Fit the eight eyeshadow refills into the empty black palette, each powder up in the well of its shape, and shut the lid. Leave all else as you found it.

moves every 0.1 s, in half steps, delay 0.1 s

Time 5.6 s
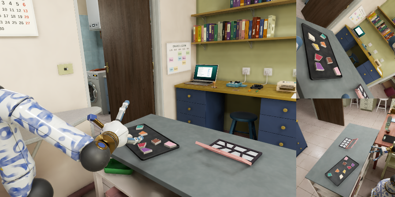C515 R471570423516507598594469487142t500418647i571541647m429541647e390529378

hold
R500496500
R500488500e500488500
R500478500e502476501
R500468500e502466501
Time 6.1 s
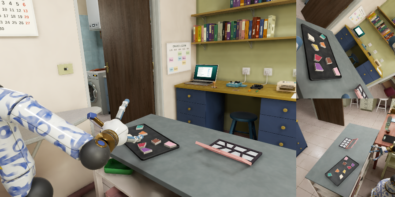C515 R471567423516507598594469487142t500418647i571541647m429541647e390528378

R500460500e498462499
R500450500e494460498
R500452500e496460499
R500456500e498460499
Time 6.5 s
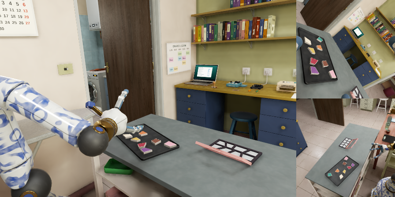C515 R471558423516507598594469487142t500418647i571541647m429541647e389520378

R500462500e502460501
R500462500e502460501
R500458500e500460500
R500458500e498460499
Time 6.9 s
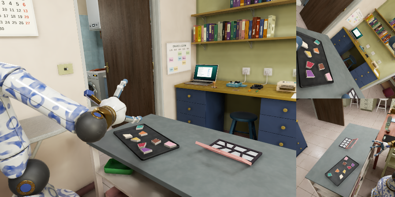C515 R471549423516507598594469487142t500418647i571541647m429541647e389511378

R500460500e500460500
R500460500e500460500
R500462500e502460501
R500462500e502460501
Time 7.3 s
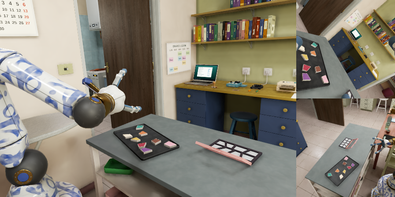C515 R471540423516507598594469487142t500418647i571541647m429541647e389502378

R500462500e502460501
R500458500e500460500
R500460500e500460500
R500462500e502460501
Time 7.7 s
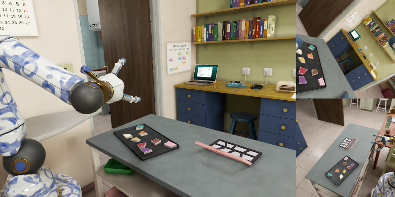C515 R471531423516507598594469487142t500418647i571541647m429541647e389493378

R502460501e500460500
R500460500e500460500
R500464500e502460501
R499474502e508460502
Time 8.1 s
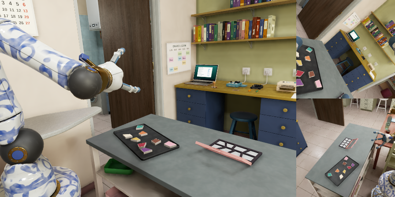C515 R471522423516507598594469487142t500418647i571541647m429541647e389484378

R500484500e506474502
R500494500
hold
hold
